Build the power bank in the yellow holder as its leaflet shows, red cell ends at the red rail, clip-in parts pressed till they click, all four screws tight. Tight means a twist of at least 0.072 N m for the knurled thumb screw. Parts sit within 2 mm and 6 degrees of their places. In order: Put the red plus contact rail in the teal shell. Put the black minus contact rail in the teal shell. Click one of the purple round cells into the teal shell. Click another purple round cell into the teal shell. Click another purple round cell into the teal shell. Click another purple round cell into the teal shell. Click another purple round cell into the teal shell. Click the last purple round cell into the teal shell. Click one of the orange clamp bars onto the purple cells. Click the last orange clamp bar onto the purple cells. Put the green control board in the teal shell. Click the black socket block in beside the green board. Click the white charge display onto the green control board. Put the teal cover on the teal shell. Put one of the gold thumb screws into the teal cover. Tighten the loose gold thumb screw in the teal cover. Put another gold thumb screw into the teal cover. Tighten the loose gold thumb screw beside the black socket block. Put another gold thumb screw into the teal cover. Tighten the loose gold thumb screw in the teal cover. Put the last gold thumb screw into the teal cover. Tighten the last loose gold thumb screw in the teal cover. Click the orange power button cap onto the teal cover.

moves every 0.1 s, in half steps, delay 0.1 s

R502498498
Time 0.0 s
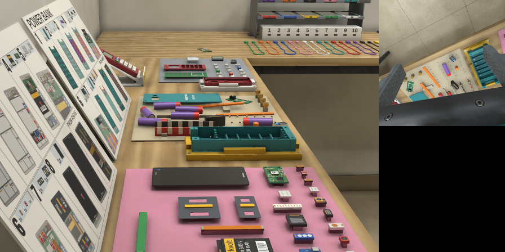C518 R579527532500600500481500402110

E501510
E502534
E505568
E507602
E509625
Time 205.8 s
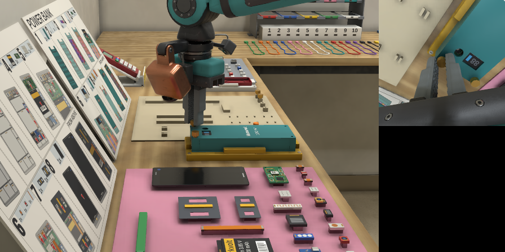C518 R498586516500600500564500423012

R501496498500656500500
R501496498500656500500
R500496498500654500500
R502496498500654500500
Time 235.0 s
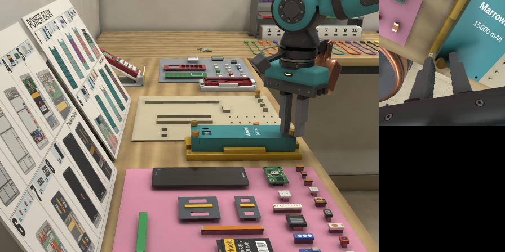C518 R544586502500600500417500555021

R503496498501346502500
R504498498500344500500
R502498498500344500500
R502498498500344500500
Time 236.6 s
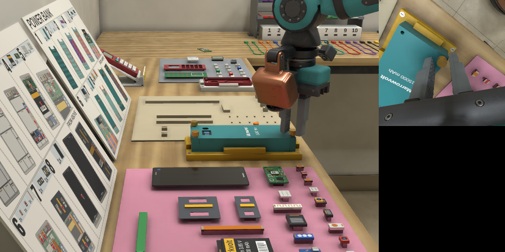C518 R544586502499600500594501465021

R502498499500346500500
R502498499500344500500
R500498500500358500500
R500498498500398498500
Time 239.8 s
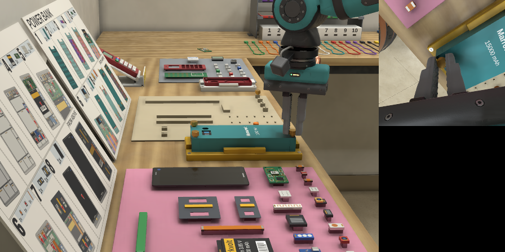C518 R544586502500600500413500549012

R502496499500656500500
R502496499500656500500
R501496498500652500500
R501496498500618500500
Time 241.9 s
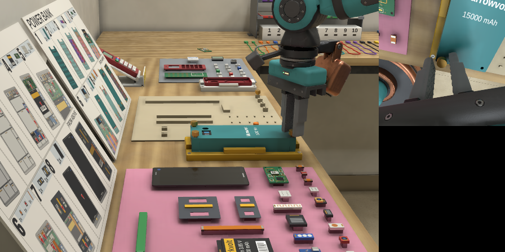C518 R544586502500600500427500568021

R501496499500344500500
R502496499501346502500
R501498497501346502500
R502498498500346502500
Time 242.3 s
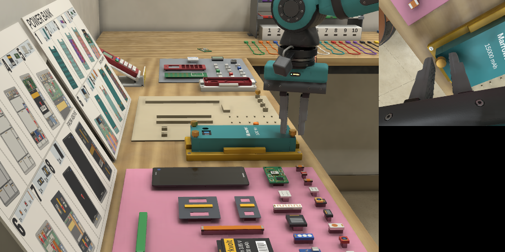C518 R544586502500600500400500504021

R502498498500344500500
R502498499500344500500
R503498499502346501500
R501498498502346501500
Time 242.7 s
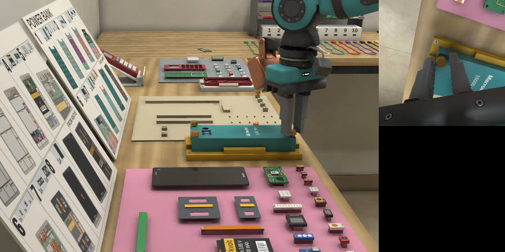C518 R544586502500600500429500429021

R502496499501346502500
R502498499500344500500
R502498499500344500500
R502498498500346500500
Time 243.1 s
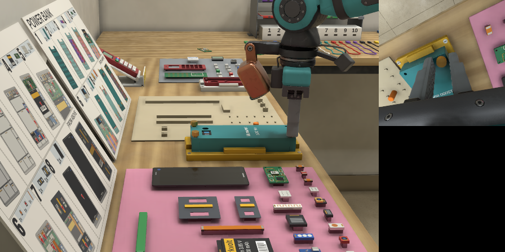C518 R544586502500600500513500401021

R500498498500346500500
R501496498500346500500
R501498498500346500500
R501498499500344500500
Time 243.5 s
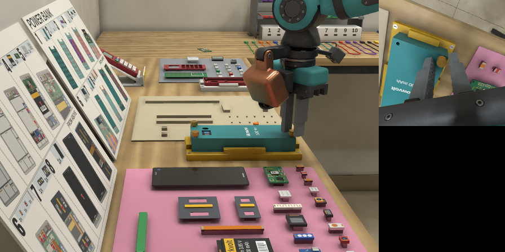C518 R544586502500600500575500434021

R502498499500344500500
R502498499500344500500
R502496500500346500500
R502498500500366500500
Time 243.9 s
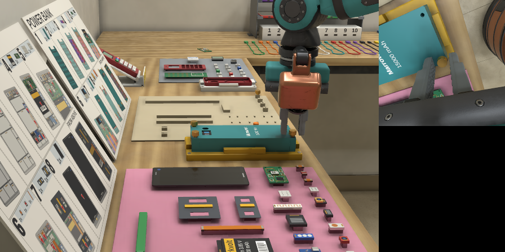C518 R544586502500600500600500509021

R502496498500408500500
R501498498500452500479
hold
hold
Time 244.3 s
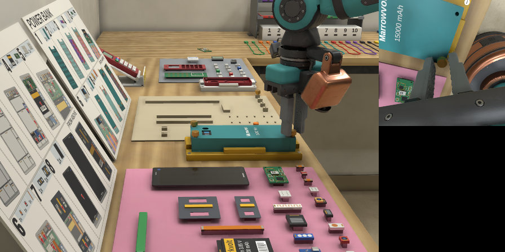C518 R545586502500600500583501555013

hold
R501498498500520500500
R501498498500562500500
R501498498500606500500
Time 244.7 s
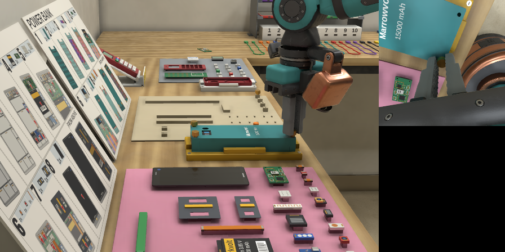C518 R544586502500600500585500553012

R501498498500636500500
R501498498500648500500
R500498498500652500500
R500498498500654500500
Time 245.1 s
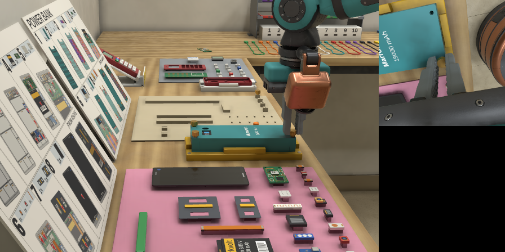C518 R545586502500600500597500478012

R500498498500654500500
R499498498500656500500
R499498498500656500500
R500498497500656500500
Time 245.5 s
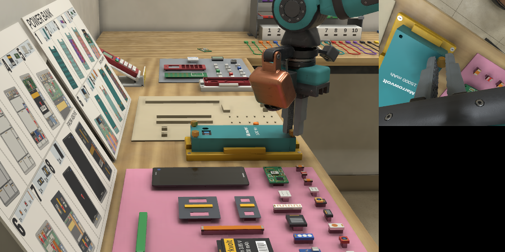C518 R545586502500600500550500414012

R499498497500654500500
R501498498500654500500
R500498498500654502500
R500496498500656502500
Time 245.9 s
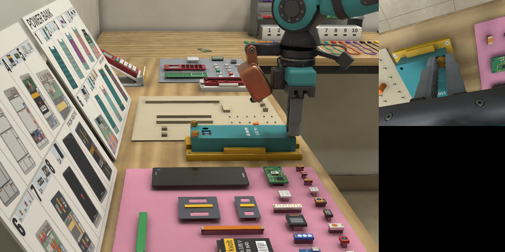C518 R545586502500600500482500402012

R499496498501656502500
R500496500500656500500
R500496500500654500500
R500496500500654500500
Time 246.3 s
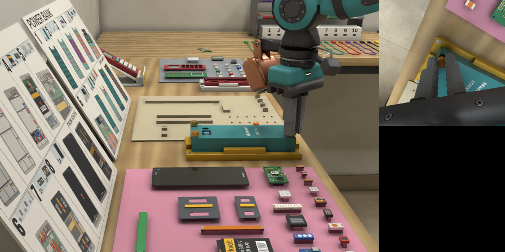C518 R545586502500600500411500455012

R501496498500654500500
R501496498500654500500
R500496498500656500500
R500496498500656500500
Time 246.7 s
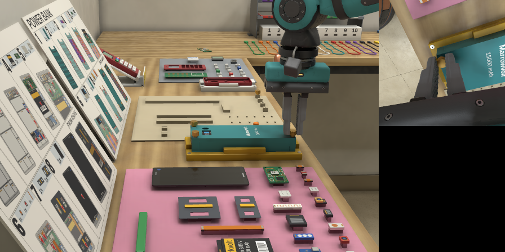C518 R545586502500600500403500525012

R499496498500656500500
R502496499500654500500
R501496499500654500500
R501496498500648500500
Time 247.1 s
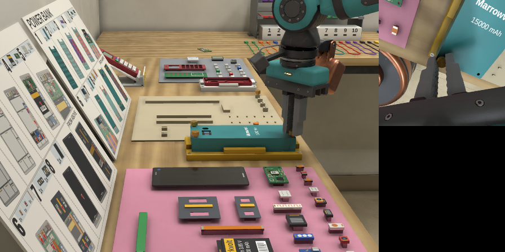C518 R545586502500600500452500588012

R501496498500610500500
R500496498500566500500
hold
hold
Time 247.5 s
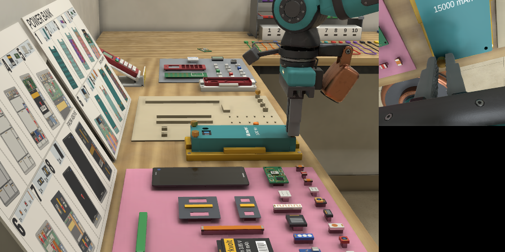C518 R544586502500600500507500600012

hold
hold
R502496498500500500510
R502496498500498500509
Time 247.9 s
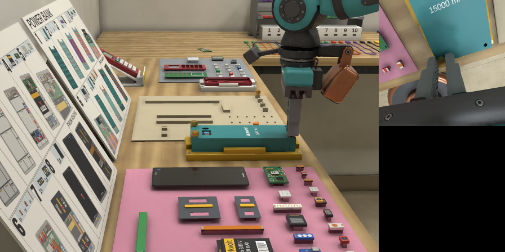C518 R544586502500600500509500600014

hold
hold
R502498498500492500500
R500498498500456500500
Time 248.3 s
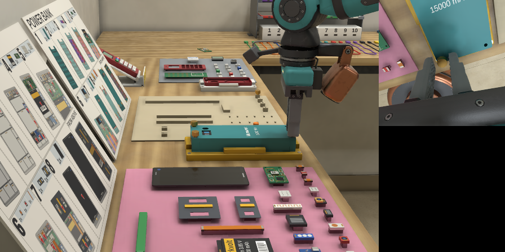C518 R544586502500600500508500600021

R500498498500412500500
R500498500500374500500
R502498500500354500500
R502498499500348500500
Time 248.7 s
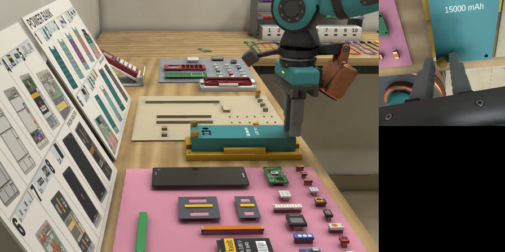C518 R544586502500600500465500594021

R503498499502346501500
R502498497502346501500
R502498499501346502500
R502498499500346500500
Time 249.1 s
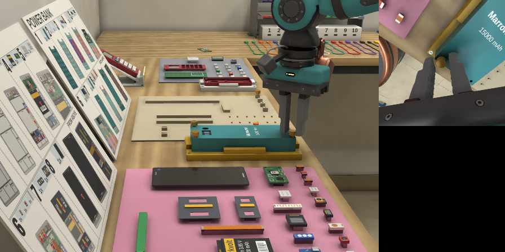C518 R544586502500600500408500539021

R502498499500346500500
R502498498500344500500
R502498498500344500500
R501498498500344500500
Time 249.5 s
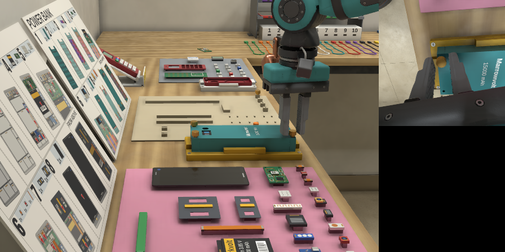C518 R544586502500600500413500451021

R501498498500346500500
R501498498499346502500
R502496499498346501500
R502496499500346500500
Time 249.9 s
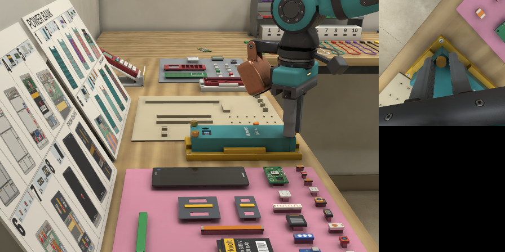C518 R544586502500600500467500406021

R502498500500344500500
R502498498500344500500
R502498498500344500500
R501498498500346500500
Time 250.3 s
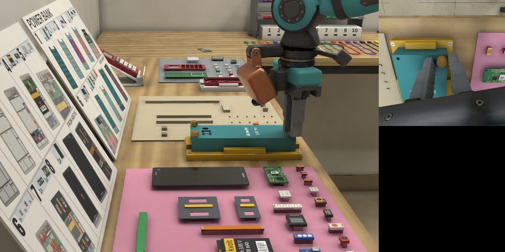C518 R544586502500600500546500411021

R501498498500346500500
R501498499500346500500
R502498499500346500500
R502498499500346500500
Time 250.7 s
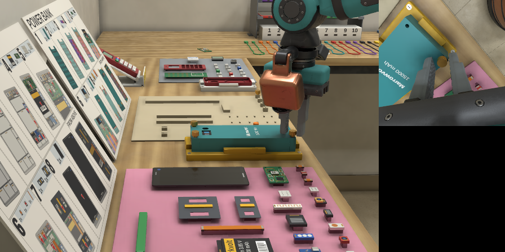C518 R544586502500600500596500473021

R502498500500346500500
R502498498500372500500
R500498498500416500479
hold
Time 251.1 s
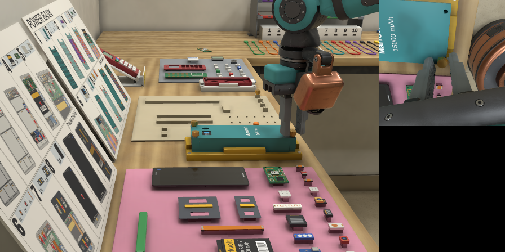C518 R545586502500600500586500551017

hold
hold
hold
R501498498500530500500
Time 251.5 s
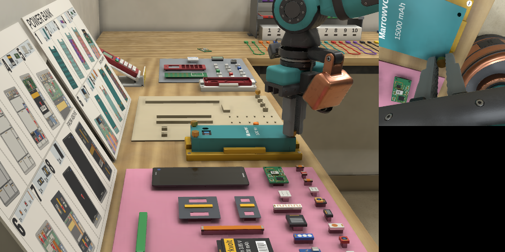C518 R545586502500600500582500557012

R501498498500574500500
R501498498500616500500
R501498498500640500500
R501498498500650500500
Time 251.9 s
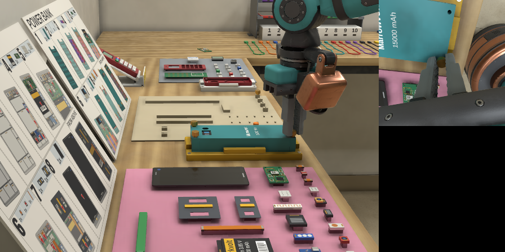C518 R545586502500600500597500523012

R500498498500652500500
R500498498500654500500
R499496498500654500500
R501496497500656500500
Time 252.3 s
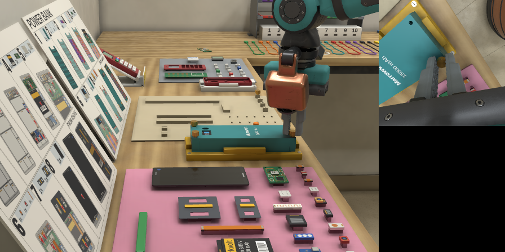C518 R545586502500600500584500446012

R500496497500654500500
R501496498499656502500
R501496498499654502500
R501496498499656502500
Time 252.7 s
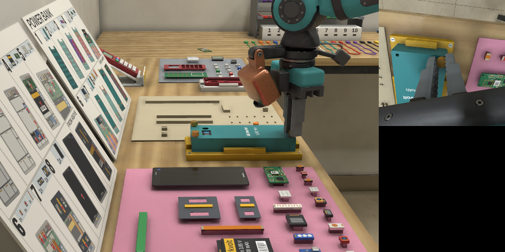C518 R545586502500600500518500402012

R500496498500654500500
R500496498500654500500
R499496498500654500500
R501496497500656500500
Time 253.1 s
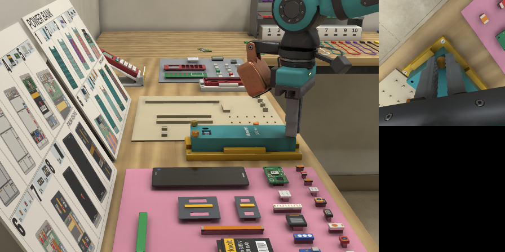C518 R545586502500600500441500419012

R500496497500656500500
R501496498500656500500
R501496498500654500500
R500496498500654500500
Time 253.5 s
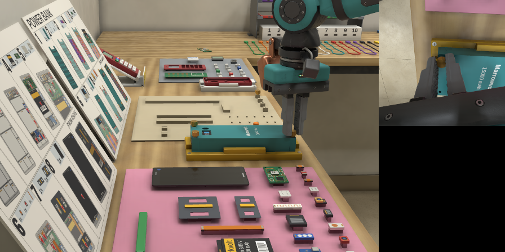C518 R545586502500600500400500499012

R500496498500654500500
R500496498500654500500
R499496498500656500500
R501496497500656500500
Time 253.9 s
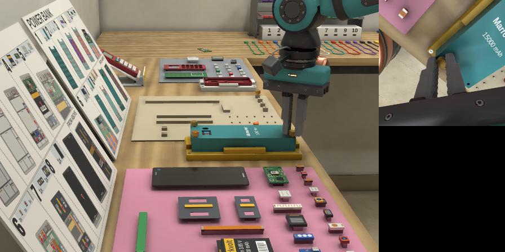C518 R545586502500600500423500564012

R501496499500656500500
R501496498500642500500
R501496498500600500500
R500496498500556500500
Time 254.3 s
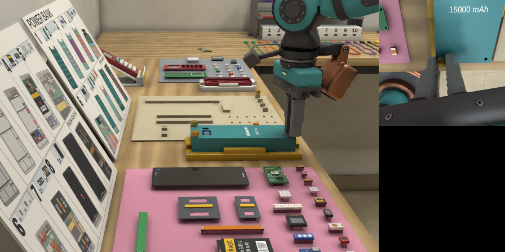C518 R545586502500600500492500600012

hold
hold
hold
hold
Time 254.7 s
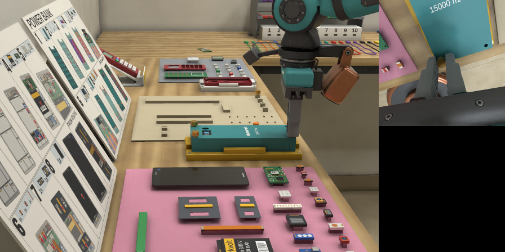C518 R545586502500600500508500600012

R500496498500500500510
R500496498500500500509
hold
hold
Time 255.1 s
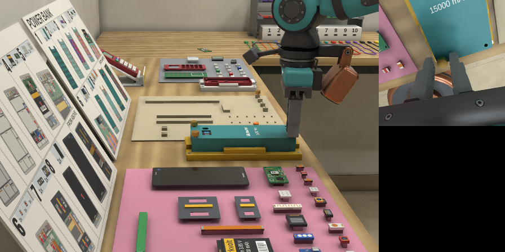C518 R544586502500600500509500600021

R502498500500486500500
R502498500500446500500
R502498500500402500500
R502498498500368500500
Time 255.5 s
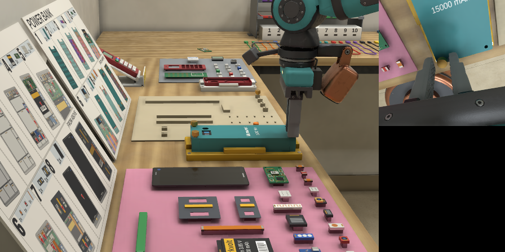C518 R544586502500600500496500600021

R502498498500352500500
R502498499500348500500
R501498498500346500500
R501498498500346500500
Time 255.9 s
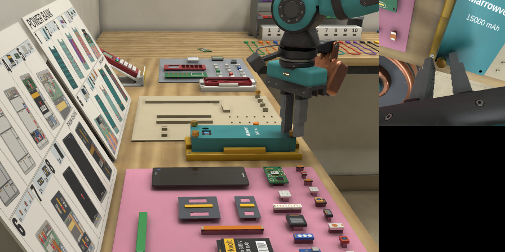C518 R544586502500600500422500562021

R502498499501346502500
R501496497501346502500
R501496498501346502500
R502496498500346500500
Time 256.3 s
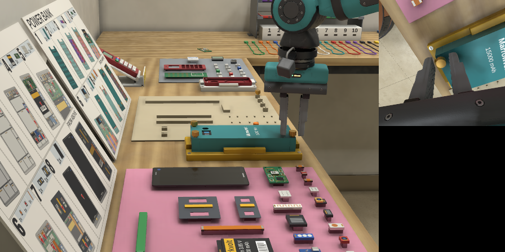C518 R544586502500600500401500486021

R502498498500346500500
R503498499500344500500
R503498499500344500500
R501498499500344500500
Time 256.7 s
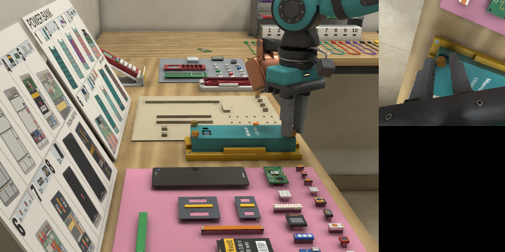C518 R544586502500600500443500418021

R502498499500346500500
R501498497500346500500
R502498498500346500500
R502496498500346500500
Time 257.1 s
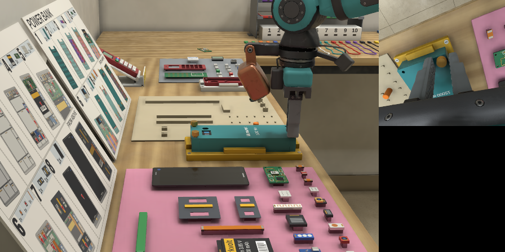C518 R544586502500600500510500401021

R502496500500346500500
R502498501500346500500
R501498498500358500500
R501498499500400500500
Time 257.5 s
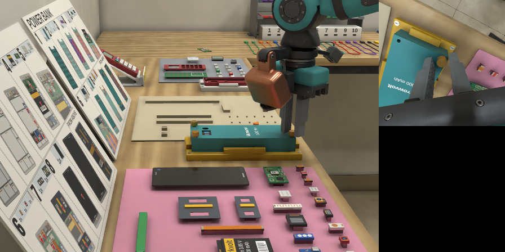C518 R544586502500600501579500439021

R501498497500444500479
hold
hold
hold
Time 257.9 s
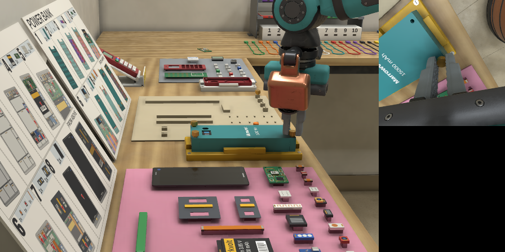C518 R545586502500600501595500469012

R500498500500512500500
R500498500500554500500
R500498500498598501500
R502498499498632501500
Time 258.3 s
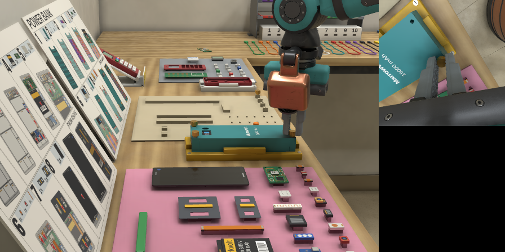C518 R545586502500600500587500451012

R502498499500646500500
R502498499500652500500
R501498498500654500500
R501498498500654500500
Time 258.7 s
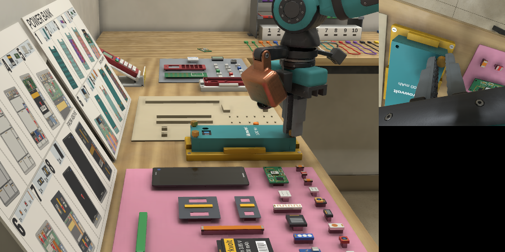C518 R544586502500600500537500407012

R501498498500654500500
R500498498500654500500
R502498498500654500500
R501498497500656500500
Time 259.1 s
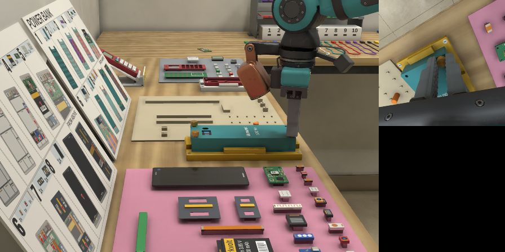C518 R544586502500600500458500409012

R501498497500656500500
R501498499500654500500
R501496498500654500500
R501496498500654500500
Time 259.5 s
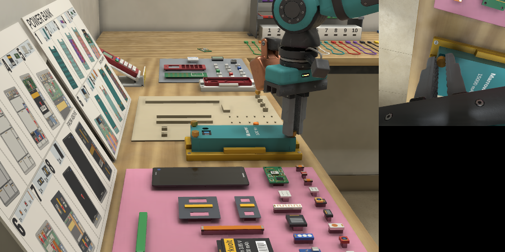C518 R545586502500600500405500469012

R500496498500654500500
R500496498500654500500
R500496498500654500500
R499496498500654500500
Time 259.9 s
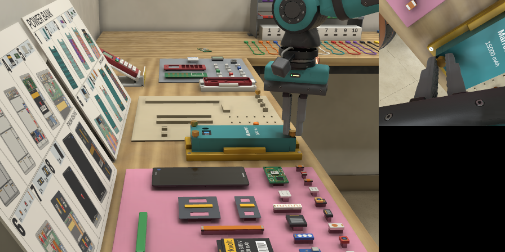C518 R545586502500600500412500547012

R501496497500634500500
R500496497500592500500
hold
hold
